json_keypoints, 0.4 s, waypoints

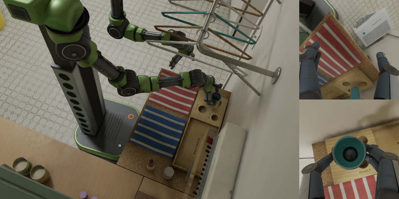R 685 56 1003, 54 -16 -83, -26 -97 1, 51, tips 0 -34 145, 12 34 146, -12 35 147. L 455 235 1011, -1 -2 -100, 76 64 -2, 126, tips 0 75 145, 12 -74 147, -12 -74 147. Base. Camera 496 -760 2285, -10 47 -87, 96 29 4
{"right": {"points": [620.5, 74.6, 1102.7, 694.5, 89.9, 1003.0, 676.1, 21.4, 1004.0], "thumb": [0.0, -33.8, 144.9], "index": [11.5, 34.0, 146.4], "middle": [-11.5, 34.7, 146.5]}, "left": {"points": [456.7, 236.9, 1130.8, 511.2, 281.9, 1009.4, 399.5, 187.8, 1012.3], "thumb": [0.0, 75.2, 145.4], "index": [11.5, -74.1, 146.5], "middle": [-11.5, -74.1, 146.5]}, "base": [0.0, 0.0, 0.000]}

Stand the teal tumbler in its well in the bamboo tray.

{"right": {"points": [649.2, 113.1, 1088.0, 721.2, 121.2, 988.3, 706.5, 66.9, 989.1], "thumb": [0.0, -23.6, 143.2], "index": [11.5, 25.9, 145.3], "middle": [-11.5, 24.9, 145.1]}, "left": {"points": [456.7, 237.2, 1130.7, 511.2, 282.2, 1009.3, 399.4, 188.1, 1012.2]}, "base": [0.1, 0.0, 0.000]}
